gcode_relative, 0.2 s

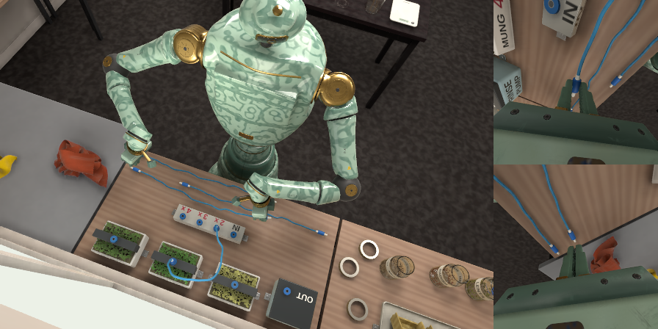R 371 -374 120, 9 -26 -96, 97 -20 14, 3. L 398 167 115, 11 26 -96, -98 -16 -15, 14. Base. Camera 747 139 1226, -43 -8 -90, -34 94 7

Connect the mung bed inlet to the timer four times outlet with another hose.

T1 G91 G1 X-1.7 Y1.7 Z-13.3 A-3.9 B2.2 C2.2 S26.0
T2 G91 G1 X0.0 Y0.0 Z0.0 A0.0 B0.0 C0.0 S0.3
